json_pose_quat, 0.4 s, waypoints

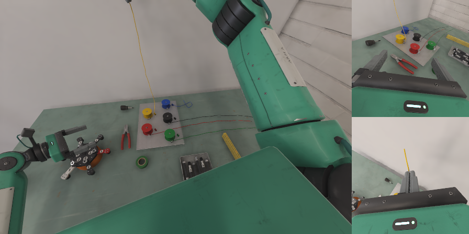R 831 -71 584, 65 14 -75, 44 -87 22, 1. L 511 250 188, 39 -87 -30, -91 -41 1, 110. Base. Head -20 50. Camera 128 -24 641, 60 -22 -77, -34 -94 0
{"right": {"position": [0.831, -0.071, 0.584], "rotation": [0.021, 0.900, 0.252, 0.356], "gripper": 0.001}, "left": {"position": [0.511, 0.250, 0.188], "rotation": [0.325, 0.679, -0.434, 0.495], "gripper": 0.110}, "base": [0.000, 0.000, 0.000], "head": [-0.345, 0.874]}

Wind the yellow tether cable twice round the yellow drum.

{"right": {"position": [0.816, 0.028, 0.521], "rotation": [0.130, 0.709, 0.604, 0.341], "gripper": 0.000}, "left": {"rotation": [0.320, 0.681, -0.433, 0.496]}, "base": [0.000, 0.000, -0.001], "head": [-0.343, 0.875]}
